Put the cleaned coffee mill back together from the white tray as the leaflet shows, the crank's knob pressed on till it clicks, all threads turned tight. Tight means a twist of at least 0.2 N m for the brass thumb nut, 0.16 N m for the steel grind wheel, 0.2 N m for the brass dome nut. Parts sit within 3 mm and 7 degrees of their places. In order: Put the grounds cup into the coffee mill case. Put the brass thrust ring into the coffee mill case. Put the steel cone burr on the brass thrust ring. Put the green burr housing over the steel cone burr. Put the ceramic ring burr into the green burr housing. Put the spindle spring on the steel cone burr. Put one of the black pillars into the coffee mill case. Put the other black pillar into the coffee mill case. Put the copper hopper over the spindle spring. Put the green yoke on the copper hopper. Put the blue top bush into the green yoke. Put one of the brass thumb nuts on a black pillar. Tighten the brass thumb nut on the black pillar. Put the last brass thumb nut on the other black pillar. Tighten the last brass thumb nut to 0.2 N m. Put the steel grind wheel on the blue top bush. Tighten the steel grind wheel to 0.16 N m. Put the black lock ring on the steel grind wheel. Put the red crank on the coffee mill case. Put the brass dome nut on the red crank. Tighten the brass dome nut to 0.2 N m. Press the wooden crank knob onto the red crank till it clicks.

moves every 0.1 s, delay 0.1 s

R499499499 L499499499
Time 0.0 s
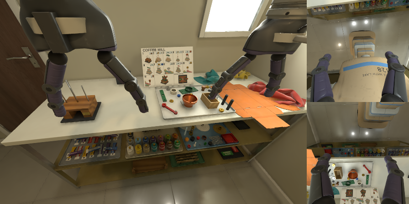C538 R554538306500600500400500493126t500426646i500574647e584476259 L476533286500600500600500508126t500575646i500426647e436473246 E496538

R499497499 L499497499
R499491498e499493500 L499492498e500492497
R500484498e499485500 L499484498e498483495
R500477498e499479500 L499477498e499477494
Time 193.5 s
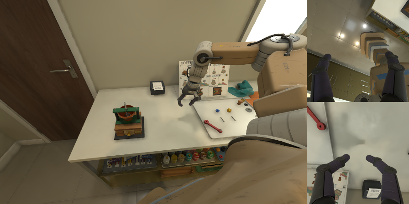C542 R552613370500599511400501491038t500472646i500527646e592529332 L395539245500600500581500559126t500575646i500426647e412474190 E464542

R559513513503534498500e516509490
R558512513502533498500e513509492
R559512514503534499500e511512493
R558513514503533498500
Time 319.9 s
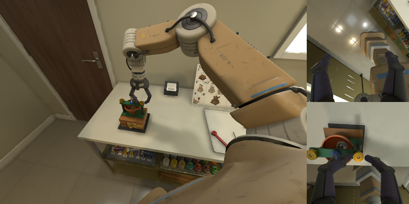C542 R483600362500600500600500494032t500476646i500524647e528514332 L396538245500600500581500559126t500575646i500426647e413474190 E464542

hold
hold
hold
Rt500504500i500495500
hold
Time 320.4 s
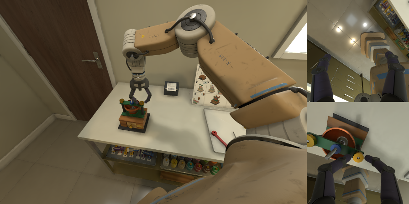C542 R483601362501600500599500515031t500476646i500524647e528515332 L396538245500600500581500559126t500575646i500426647e413474190 E464542

Rt500504500i500495500
Rt500504500i500495500
Rt500504500i500499500
Rt500504500
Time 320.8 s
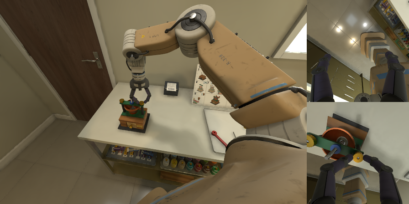C542 R483601362501600500599500514022t500481646i500520647e528515332 L396538245500600500581500559126t500575646i500426647e413474190 E464542

R501499499t500505498i500490496
Rt500516493i500472488
Rt500526486i500459476
Rt500528484i500457473
R501499499500507500500
R501499499501521500500
R501499499501536500500t500527486
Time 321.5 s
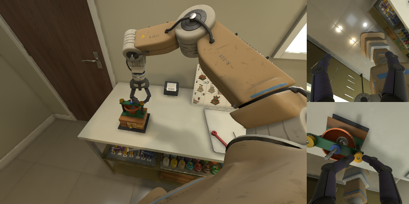C542 R483601362500600499599500511017t500484645i500518646e528515332 L396538245500600500581500559126t500575646i500426647e413474190 E464542

R501499499500548500500
R501499499500554500500
R501499499500555500500e497504500
R501499499500556500500
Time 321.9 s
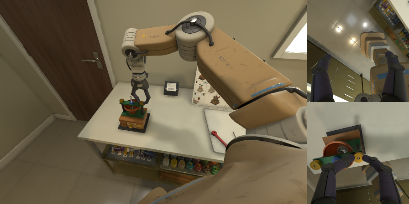C542 R483601362500600500587500450017t500484645i500518646e528518333 L396538245500600500581500559126t500575646i500426647e413474190 E464542

R501498499500558500500e497500499
R500499499500556500500
R500499499500557500500e497501499
R500499499500556500500e497500498
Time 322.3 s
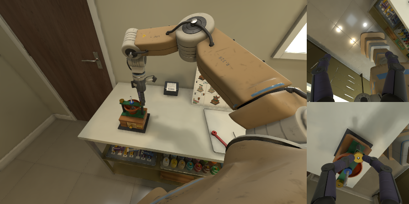C542 R483601362500600500523500403017t500484645i500518646e528519334 L396538245500600500581500559126t500575646i500426647e412474190 E464542

R500499499500557500500e497499498
R500499499500557500500e497501499
R499498499500557500500e497501499
R499499500500557500500e497502499
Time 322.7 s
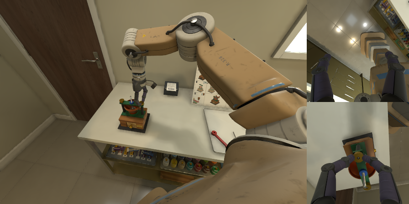C542 R484601362500600500446500416017t500484645i500518646e528518334 L396538245500600500581500559126t500575646i500426647e412474191 E464542

R499499500500557501500e498502500
R499499500501557501500e499501500
R500499500500556500500e498501499
R500499500500557500500e497501499
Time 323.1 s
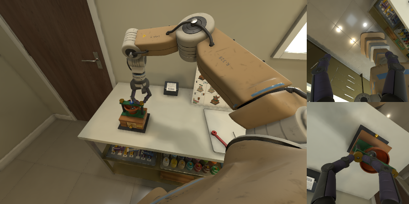C542 R483601362500600500402500481017t500484645i500517646e528518334 L395538245500600500581500559126t500575646i500426647e412474191 E464542

R500499500500556500500e498501499
R500499501501545501500
R500499501501523501500e498499499
hold
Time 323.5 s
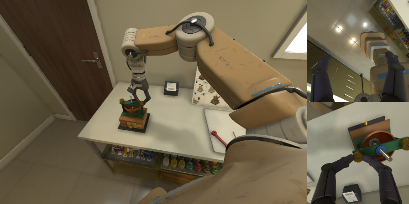C542 R483601362500600500415500553017t500483645i500517646e528518334 L395538245500600500581500559126t500575646i500426647e413474191 E464542

R500500499500501500500i500461476
hold
hold
R502503499500511500500
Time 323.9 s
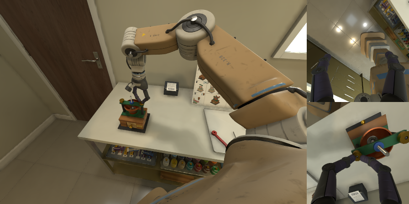C542 R483600362500600500419500559009t500487644i500512644e528517333 L395538245500600500581500559126t500575646i500426647e413474191 E464542

R502503499500520500500
R502503499500517500500
hold
hold
